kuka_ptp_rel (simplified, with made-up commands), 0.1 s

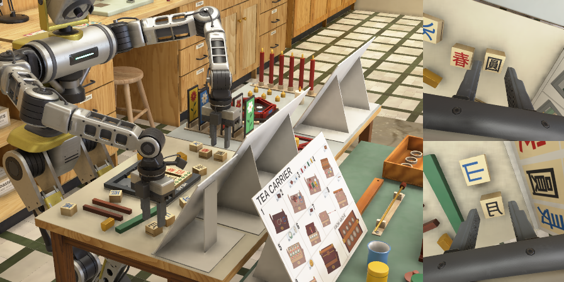R joints 89 30 -106 58 -82 76 -57, 574 -245 44, 0 0 -100, 99 -10 0, 43. L joints 104 41 -123 97 -81 66 149, 464 214 58, 0 0 -100, 99 14 0, 35. Torso joints 379. Base. Camera 1509 -1317 879, -53 75 -40, 82 58 0

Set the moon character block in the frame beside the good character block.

R: PTP_REL {A1 -0.52, A2 -0.29, A3 -0.03, A4 -0.48, A5 -0.11, A6 -0.41, A7 -0.14}
